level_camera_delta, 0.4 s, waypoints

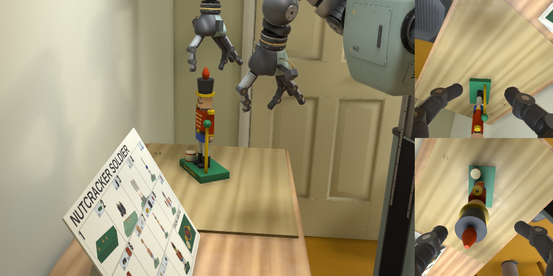R 8 255 1414, -2 100 -5, 83 4 56, 81, tips 0 -54 145, 23 102 129, 0 45 146, -23 99 132. L 128 291 1110, -12 97 22, -90 -1 -43, 50, tips 0 34 144, 23 -103 129, 0 -33 146, -23 -102 129. Base. Camera 590, 1 32 95, 100 -2 0

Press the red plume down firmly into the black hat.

R522530590479535499476t500513500i500500500m500489500r500504496 L500500502500500500501t500500500i500500499m500500500r500500500 B500500500
